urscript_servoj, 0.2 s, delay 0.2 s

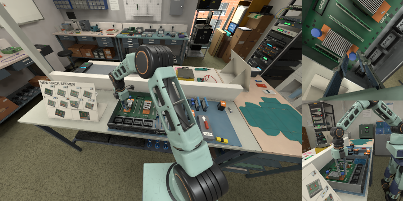R joints -23 48 18 83 -17 52 94, 507 325 85, 0 0 -100, -74 -67 0, 31. Torso joints 441. Base. Head -1 47. Camera 0 134 697, 68 -1 -73, -2 -100 0
servoj([-0.3948, 0.8349, 0.3158, 1.4421, -0.2968, 0.9149, 1.6330])
rq_move(197)
set_torso([0.441])
set_base([0.000, 0.000, 0.0000])
set_head([-0.0183, 0.8201])

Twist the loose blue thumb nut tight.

servoj([-0.2659, 0.8785, 0.5240, 1.4410, -0.4927, 0.9583, 0.8731])
set_base([0.000, 0.000, -0.0001])
